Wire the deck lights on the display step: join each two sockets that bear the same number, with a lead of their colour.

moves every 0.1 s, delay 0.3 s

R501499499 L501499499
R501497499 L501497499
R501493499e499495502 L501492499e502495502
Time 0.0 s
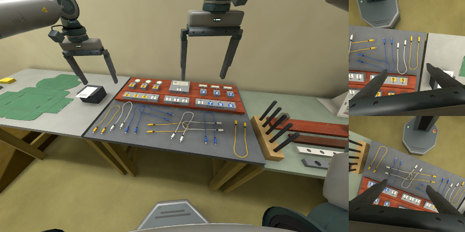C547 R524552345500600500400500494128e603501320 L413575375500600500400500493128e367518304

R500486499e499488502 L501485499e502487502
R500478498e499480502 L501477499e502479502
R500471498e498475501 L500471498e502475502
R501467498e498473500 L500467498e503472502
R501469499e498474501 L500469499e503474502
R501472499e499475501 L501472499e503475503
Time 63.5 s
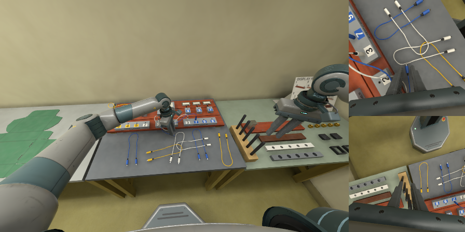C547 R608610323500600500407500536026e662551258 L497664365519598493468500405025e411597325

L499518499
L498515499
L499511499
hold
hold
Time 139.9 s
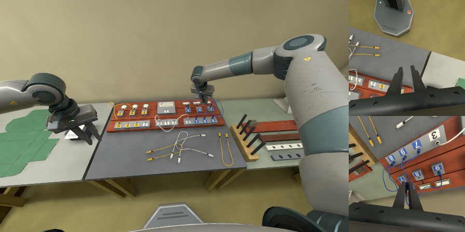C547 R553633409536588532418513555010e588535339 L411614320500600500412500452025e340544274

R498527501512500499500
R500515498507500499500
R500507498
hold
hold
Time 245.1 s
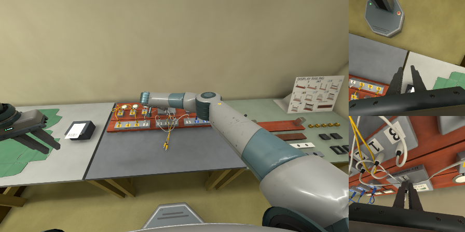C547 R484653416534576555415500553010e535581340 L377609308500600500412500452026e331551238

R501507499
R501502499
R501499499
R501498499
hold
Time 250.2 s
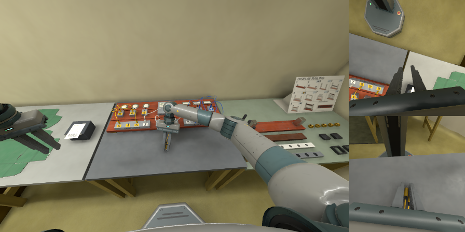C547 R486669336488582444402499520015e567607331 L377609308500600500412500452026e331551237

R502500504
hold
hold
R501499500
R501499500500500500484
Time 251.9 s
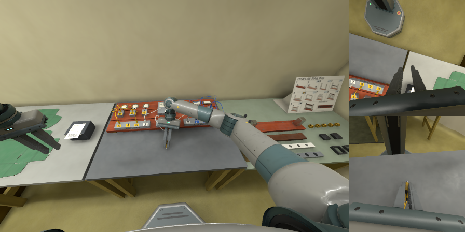C547 R487665341488582445402500522010e567604333 L377609308500600500412500452026e331551237

R498450524506514500500
R496451528506514500500
R496453531507514500500
R496455533507514501500
R496456534506514501500
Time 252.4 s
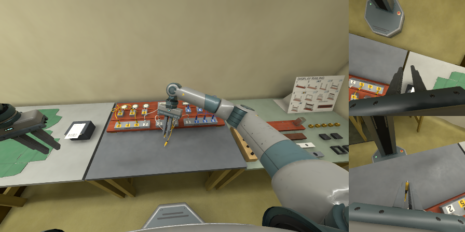C547 R486643349479587456409498540010e574594336 L377609308500600500412500452026e331551237

R497455533506515502500
R497453529506515502500
R497450525506515502500
R498447520506515502500
R498446516505515503500
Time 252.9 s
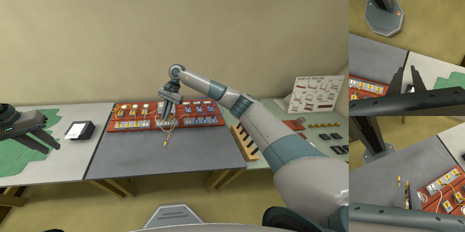C547 R484626362471590468417494556010e575583340 L377609308500600500412500452026e331551237

R499445513505515503500
R499445510505514503500
R500444509505514504500
R500443507505514504500
R500443505504515505500
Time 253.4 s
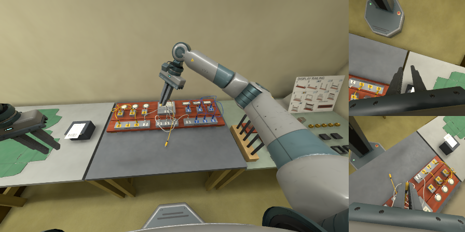C547 R482603372463591485434485573010e577571342 L377609308500600500412500452026e331551237

R500443503504515505500
R500445502504514505500
R501449502504512505500
R501455501503511504500
R501466500502508503500
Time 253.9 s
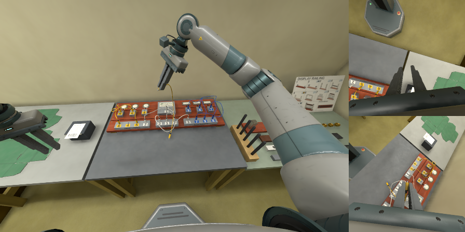C547 R482580375456590499452477584010e580559343 L377609308500600500412500452026e331551237

R501475499501506502500
R501485498501503502500
hold
hold
hold
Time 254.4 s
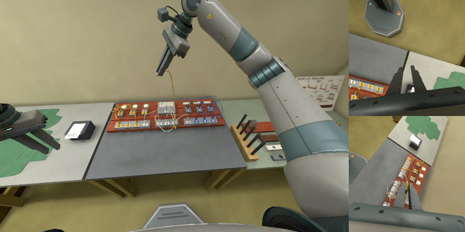C547 R482562376452587510466471589010e581549343 L377609308500600500412500452026e331551237

hold
R501496501
R501491503
R501483505
R501477505
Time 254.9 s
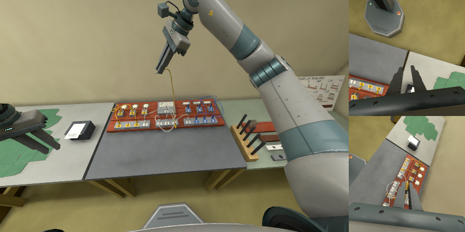C547 R482561376451587511467470590010e581548343 L377609308500600500412500452026e331551237

R501472505
R501470505
R501469504
R501469503
R501469502e486481500
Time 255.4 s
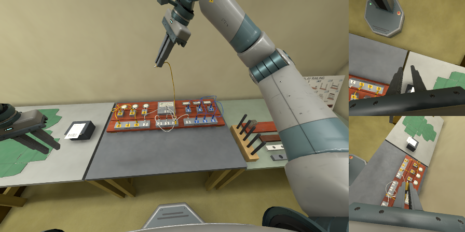C547 R482553378451587511467470590010e579544343 L377609308500600500412500452026e331551237

R501469502
R501469502
R501470501
R501473501
R501477500501501500500
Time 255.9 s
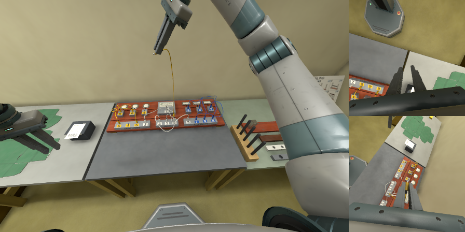C547 R481541380451587511467470590010e575535343 L377609308500600500412500452026e331551237

R502482500
R502487499
R502492499500500500500
hold
hold
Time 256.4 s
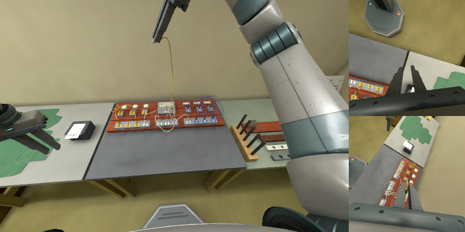C547 R481531381451587512468470590010e571528342 L377609308500600500412500452026e331551237

hold
hold
hold
R501499497
R501499488502498500500e505498499
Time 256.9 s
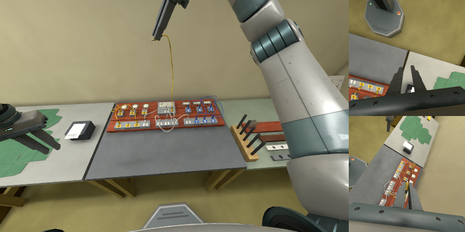C547 R481530381451587511468470590010e571526341 L377609308500600500412500452026e331551237

R501499475504496499500e514494496
R500499456508493498500e520493495
R500499439510491497500
R499499426512489497500
R499499421513488496500
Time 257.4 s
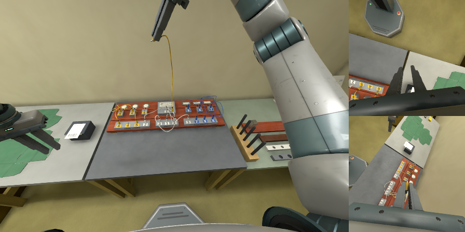C547 R481530377452587513465468588010e573525341 L377609308500600500412500452026e331551237

R498500418513487496500
R498500418513487495500
R498500417513487495500
R498502419513487495500
R496517426513487494500
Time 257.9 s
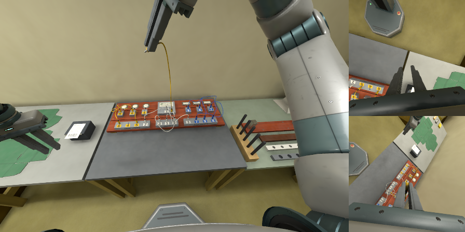C547 R479530347454586522451454574010e580522339 L377609308500600500412500452026e331551237

R493535438513487494500
R489555459513487493500
R487569479513487493500
R486576497513487493500
R486578506513487493500
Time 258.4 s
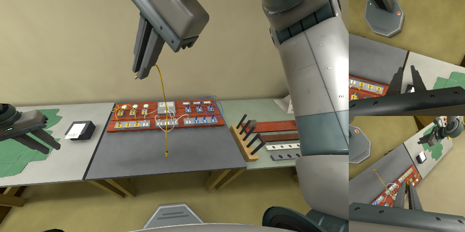C547 R477537317456584531435446553010e574512337 L377609308500600500412500452026e331551238

R486576513513488493500
R484575517514488492500
R481572522514488492500
R478571526514488491500
R474567532514489491500
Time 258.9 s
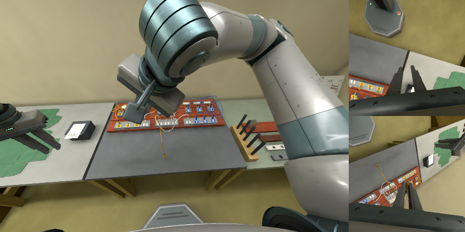C547 R470568317458582539421446530010e564526342 L377609308500600500412500452026e331551237

R471564537513489491500
R467559542513489491500
R465555546513489490500
R462549550514489490500
R459545553514489490500
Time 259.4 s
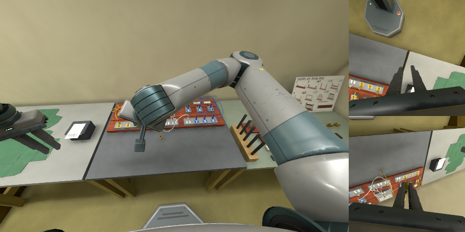C547 R460598330462579548411454506010e556545346 L377609308500600500412500452026e331551237

R458542556513489490500
R457541556513489490500
R458541556513490489500
R459542555513490489500
R460545552513490489500
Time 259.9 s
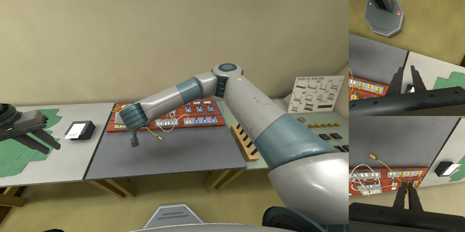C547 R443619351466575556406469484010e546555345 L377609308500600500412500452026e331551237

R463547548512490489500
R469545540511492490500
R475540532509493491500e464529484
R483532523507495493500e473528486
R489524516505496495500e481523489
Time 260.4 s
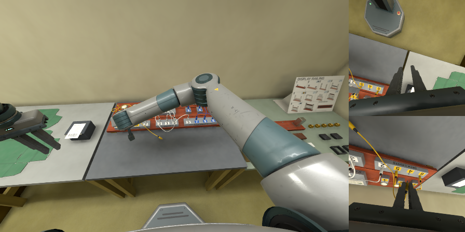C547 R426638373469571564406489466010e529562341 L377609308500600500412500452026e331551237

R495514509e488514493
Re495505497
hold
hold
hold
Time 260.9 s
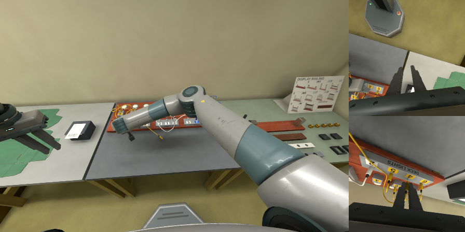C547 R420651381471568567408501460010e519572336 L377609308500600500412500452026e331551237

hold
R501500501
R501503502
R501505501501500500500
R501507500
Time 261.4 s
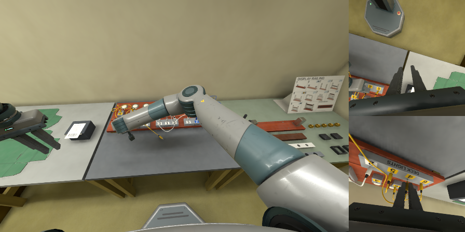C547 R420651381471568567408501460010e518572336 L377609308500600500412500452026e331551237

R501509499
R502511499
R502514498
R502518498
R502516499
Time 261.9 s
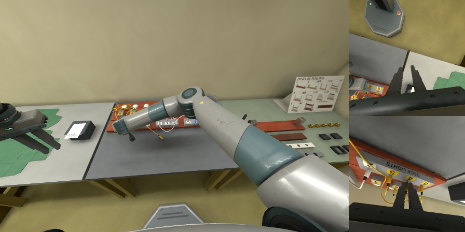C547 R420653382471567569408501460010e518573336 L377609308500600500412500452026e331551238

R502514500
R502506500
R502502500
R501499500
R501498500
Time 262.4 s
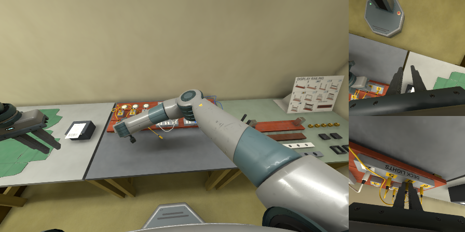C547 R419655383470565570408501460010e517576336 L377609308500600500412500452026e331551238

R501497500
hold
hold
R502497500500501501516 L510503503499499499500
R502496498 L521508509498498497500
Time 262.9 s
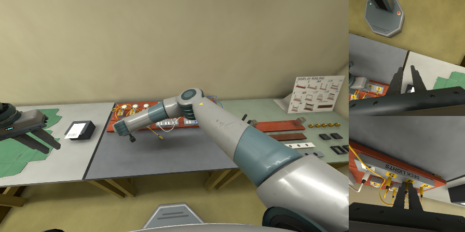C547 R420655382471567568408501460010e518574336 L377609308500600500412500452026e331551237

R506492490 L538515519496496495500
R511486479 L551521526494495493500
R520475466497501500500 L560526531492494492500
R530467458495503501500 L565528533492494491500e518500571
R547467459492505501500 L566529533492493491500
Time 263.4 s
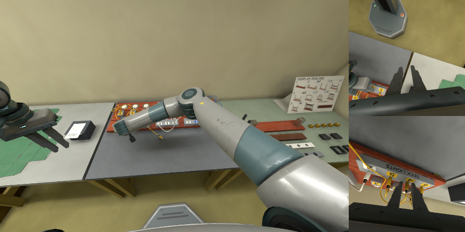C547 R421653381471567568408500460026e518574336 L385612312504600497414502449026e332550244

R562472465490506501500 L567529533492493491500
R573478472489506501500 L567530533492493491500
R577482476488507501500 L567530534492493491500
R579483479488507501500 L566531535492493492500e537520562
R578483479488508501500 L565531534491493492500e540520559
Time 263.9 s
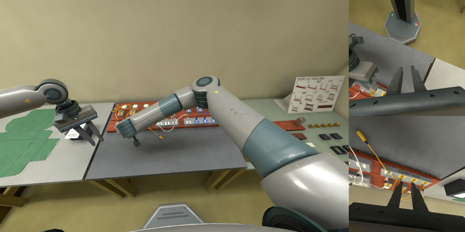C547 R437642365473573563406495465026e530565341 L411624325517597485419505441026e340551273

R579483479488508501500 L565532534491494492500
R579484479488508500500 L565532533491494492500
R580485479489508500500 L565533533491494492500
R580485479489508500500 L564534534491493492500
R579485479489508500500 L562535533491493492500
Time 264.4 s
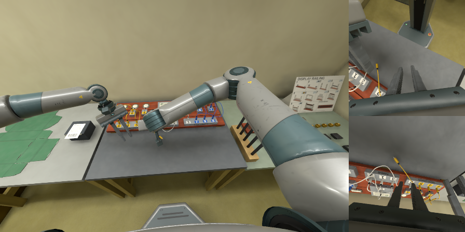C547 R465636357476581554404489475026e559558345 L436637338528593475425505434026e355559298

R579484480488508500500 L560535532491494493500
R579484480489509499500 L554532529492495494500e555533529
R579485480489509499500 L545529524494495495500e550528524
R579485480489509499500 L533523518496496496500e539523516
R579485480489509499500 L523517512497497497500e529518510
